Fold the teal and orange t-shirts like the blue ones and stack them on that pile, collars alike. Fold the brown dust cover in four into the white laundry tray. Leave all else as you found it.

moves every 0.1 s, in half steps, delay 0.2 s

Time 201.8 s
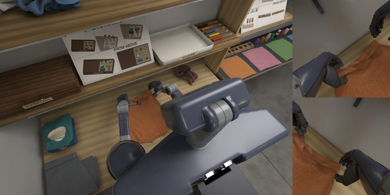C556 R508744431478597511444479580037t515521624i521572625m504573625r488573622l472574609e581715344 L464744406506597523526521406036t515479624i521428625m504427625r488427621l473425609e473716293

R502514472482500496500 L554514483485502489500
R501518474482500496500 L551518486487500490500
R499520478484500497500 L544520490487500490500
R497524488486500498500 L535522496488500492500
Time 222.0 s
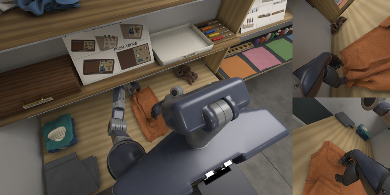C556 R520742376500600500410500457036t515521624i521572625m504573625r487573622l473575610e583717333 L475744429492599509423500436035t515478625i521428626m504428625r488427622l473425609e460690333

hold
R499500497
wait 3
R512498508t500501500r500496500l500496500 L500496482498502499500t500499500i500501500m500501500r500501500l500501500
R526496521t501510498i500495499m500498499 L499494464499504497500
R538496537502502501500t500503500i500497500m500497500l500499500e513496524 L499492446499504497500
R545496550t500507499i500496500m500498500l500499500 L500490434496506498500e479536450
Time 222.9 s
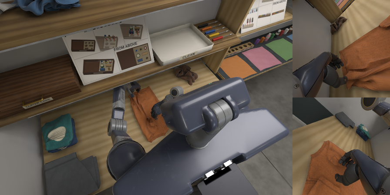C556 R521742377500600500410500457036t515522624i521572625m504573625r487572622l473574610e583717333 L475743428492599509422499437035t515478625i521428626m504428625r488427622l473425609e459690332

R549494560500502500500t501519495i500490498m500494499 L506490426495506497500e483536448
R545494565500504500500t500501500i500499500m500500501 L512492422495508496500e495536445
R533496566t501509498i500494499m500496500 L521494422495508496500
R519498564500502500500t499488503i500505501m500501501 L532496422495508497500
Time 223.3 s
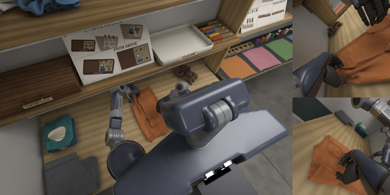C556 R530741388500600500409500458020t516533622i521565625m504569624r487569622l472571610e586716339 L475742414495600507420500440034t515478625i521429626m504428625r488428622l473426609e456699321

R502498561504504502500i500504501 L541500422495508497500
R488498558505506503500 L547500423495508497500
R479500563508504502500 L552500427495508497500
R476500570510504502500 L554498432495508497500
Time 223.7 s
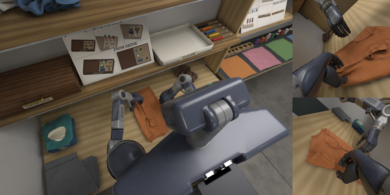C556 R534741403499600501408499461023t515529624i521566625m504568625r487569622l472571610e589712351 L482741397497600505417501445034t515478625i521429626m504428625r488428622l473426609e459707309

R472502573510506502500 L555500440495508497500
R472502575509506504500 L556500447495508497500
R471502572509504504500 L560500457
R468504569510504502500 L568500468
